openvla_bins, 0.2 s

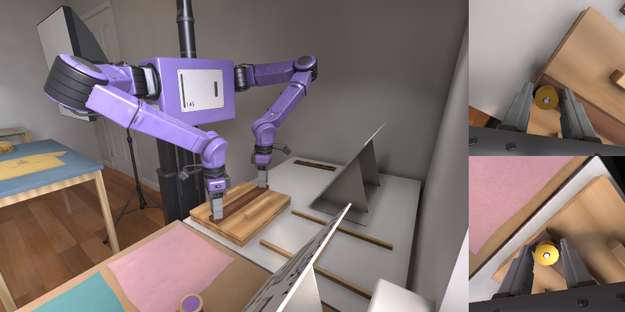R -57 172 711, 3 95 32, -28 -30 91, 38. L 115 103 901, 3 95 32, -29 31 -91, 38. Base. Camera 1239, -3 -95 -32

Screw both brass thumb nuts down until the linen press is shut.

128 128 128 124 52 102 103 128 128 128 125 52 103 103 128 128 128
